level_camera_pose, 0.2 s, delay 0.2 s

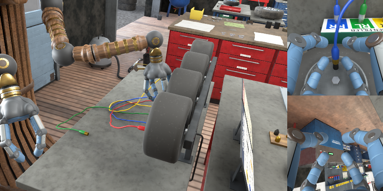R -298 576 632, 39 78 -49, 85 -51 -14, 47, tips 0 -33 179, 33 0 179, 0 33 179, -33 0 179. L 139 614 1148, 20 98 -8, -40 16 90, 47, tips 0 34 178, 33 0 178, 0 -33 179, -33 0 179. Base. Camera 829, 5 47 88, 100 -10 0
R426644408539578451585449486047t500500500i500500500m500500500r500500500 L535654537520598492460516590047t500500500i500500500m500500500r500500500 B500500500

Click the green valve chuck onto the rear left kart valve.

R425644408539578451585449486047 L523643541531593480463531588045t500499500i499500500m500502499r503500499
